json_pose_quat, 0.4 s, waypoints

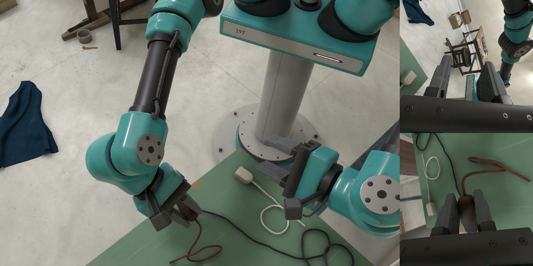R 821 -14 875, -8 69 -72, 84 -34 -42, 24. L 710 96 1003, -22 -96 -17, -54 -3 84, 43. Camera 1079 133 1546, -53 -25 -81, -43 90 0
{"right": {"position": [0.821, -0.014, 0.875], "rotation": [0.344, -0.805, -0.461, -0.145], "gripper": 0.024}, "left": {"position": [0.710, 0.096, 1.003], "rotation": [0.636, 0.709, -0.287, 0.102], "gripper": 0.043}}

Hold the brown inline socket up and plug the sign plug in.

{"right": {"position": [0.819, -0.008, 0.849], "rotation": [0.209, -0.778, -0.579, -0.121], "gripper": 0.000}}
